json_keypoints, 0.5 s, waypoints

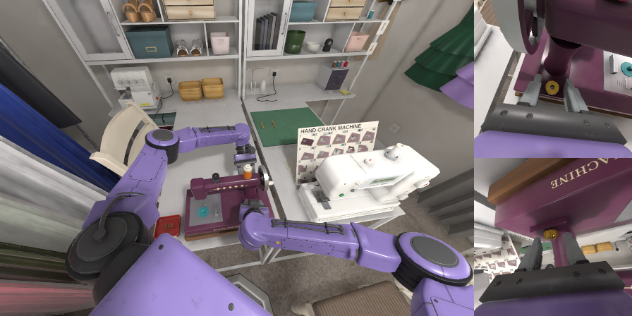R 402 139 128, 65 30 -69, -43 90 -1, 45. L 494 215 126, -51 -48 -71, -69 72 1, 45. Base. Camera 118 42 719, 58 35 -74, 52 -85 0
{"right": {"points": [323.3, 102.9, 211.4, 415.6, 110.3, 128.5, 388.0, 168.7, 128.1]}, "left": {"points": [555.0, 272.6, 211.7, 471.3, 238.2, 126.5, 516.1, 191.2, 126.1]}, "base": [0.0, 0.0, 0.000]}

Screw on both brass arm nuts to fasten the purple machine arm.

{"right": {"points": [381.1, 53.8, 205.8, 415.1, 135.4, 123.9, 395.7, 141.0, 123.9]}, "left": {"points": [489.0, 299.2, 208.8, 483.1, 214.5, 123.5, 503.1, 215.5, 123.5]}, "base": [0.0, 0.0, -0.001]}
